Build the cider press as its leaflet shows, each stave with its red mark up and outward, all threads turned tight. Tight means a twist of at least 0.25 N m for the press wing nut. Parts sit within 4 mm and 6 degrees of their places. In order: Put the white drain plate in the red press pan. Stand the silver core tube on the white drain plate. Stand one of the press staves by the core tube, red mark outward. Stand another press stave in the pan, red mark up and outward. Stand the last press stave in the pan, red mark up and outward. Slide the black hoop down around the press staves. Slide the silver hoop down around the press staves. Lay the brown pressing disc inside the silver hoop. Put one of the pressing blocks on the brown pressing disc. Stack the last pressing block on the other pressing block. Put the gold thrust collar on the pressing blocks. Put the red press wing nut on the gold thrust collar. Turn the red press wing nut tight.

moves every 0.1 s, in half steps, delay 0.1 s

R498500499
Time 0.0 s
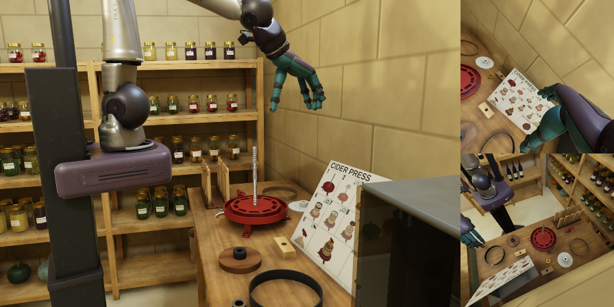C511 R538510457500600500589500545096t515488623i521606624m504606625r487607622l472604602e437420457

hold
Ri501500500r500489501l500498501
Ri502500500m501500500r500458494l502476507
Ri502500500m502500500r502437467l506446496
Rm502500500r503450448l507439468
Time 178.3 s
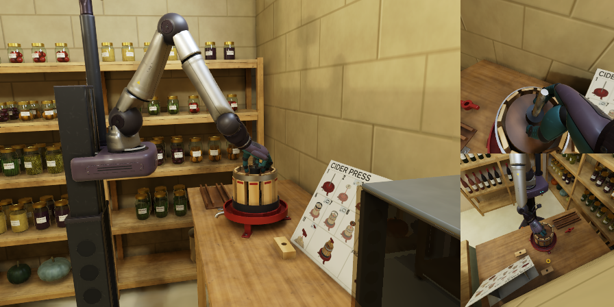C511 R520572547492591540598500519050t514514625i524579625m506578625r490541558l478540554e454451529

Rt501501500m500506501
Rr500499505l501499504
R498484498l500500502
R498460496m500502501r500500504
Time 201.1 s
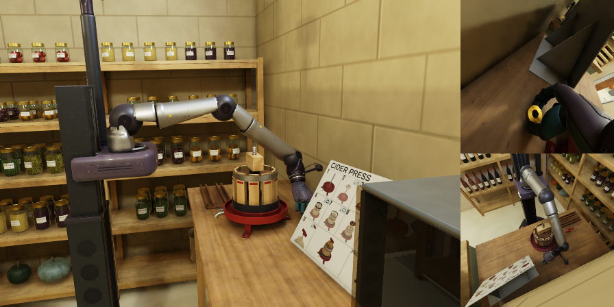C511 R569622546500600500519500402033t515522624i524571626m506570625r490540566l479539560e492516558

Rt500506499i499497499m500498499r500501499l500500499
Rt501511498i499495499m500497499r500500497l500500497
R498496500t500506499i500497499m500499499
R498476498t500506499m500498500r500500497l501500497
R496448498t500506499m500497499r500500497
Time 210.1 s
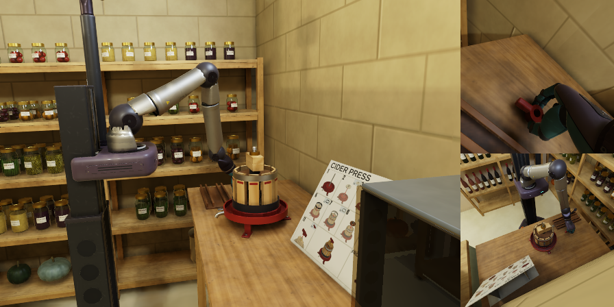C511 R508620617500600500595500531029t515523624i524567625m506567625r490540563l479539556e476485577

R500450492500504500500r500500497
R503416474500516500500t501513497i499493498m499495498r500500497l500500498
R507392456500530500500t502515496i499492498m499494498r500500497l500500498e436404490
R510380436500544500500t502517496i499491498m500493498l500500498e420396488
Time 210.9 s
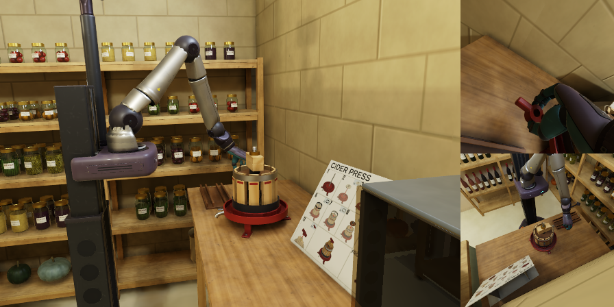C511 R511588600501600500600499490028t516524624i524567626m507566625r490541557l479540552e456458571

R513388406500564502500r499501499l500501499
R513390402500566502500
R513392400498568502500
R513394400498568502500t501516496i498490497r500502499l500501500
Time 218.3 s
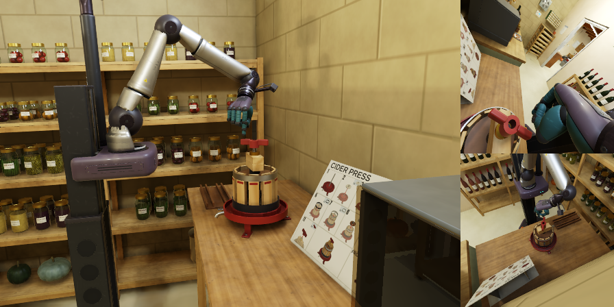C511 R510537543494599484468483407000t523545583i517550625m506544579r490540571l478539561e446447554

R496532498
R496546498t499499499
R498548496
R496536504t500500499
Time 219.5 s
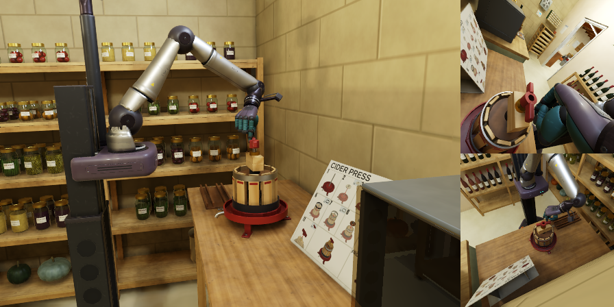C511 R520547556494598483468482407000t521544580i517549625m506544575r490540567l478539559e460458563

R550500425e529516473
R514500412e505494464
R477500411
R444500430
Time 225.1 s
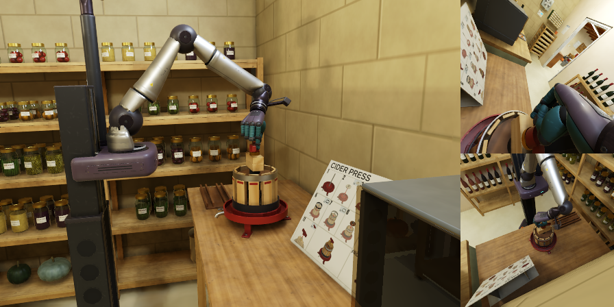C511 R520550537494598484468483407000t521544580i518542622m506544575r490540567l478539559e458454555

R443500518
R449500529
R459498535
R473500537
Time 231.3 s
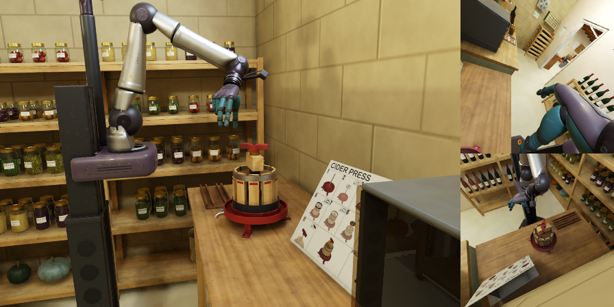C511 R498526512494598483468482407096t515488623i524604625m507606626r490540567l478539559e429439544

hold
hold
hold
hold
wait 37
done
